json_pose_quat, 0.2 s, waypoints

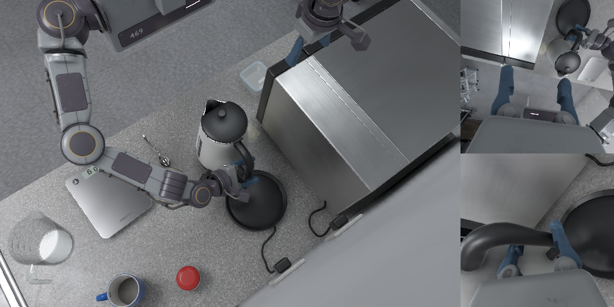R 469 -13 140, 7 92 -39, 78 -29 -55, 41. L 399 146 459, 0 0 -100, 0 -100 0, 72. Base. Camera 668 -270 1077, -27 24 -93, 58 81 4
{"right": {"position": [0.469, -0.013, 0.140], "rotation": [0.483, -0.760, -0.346, -0.264], "gripper": 0.041}, "left": {"position": [0.399, 0.146, 0.459], "rotation": [0.000, 1.000, 0.000, 0.000], "gripper": 0.072}, "base": [0.000, 0.000, 0.000]}

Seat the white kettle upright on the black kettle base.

{"right": {"position": [0.500, -0.044, 0.169], "rotation": [0.456, -0.798, -0.241, -0.311], "gripper": 0.033}}
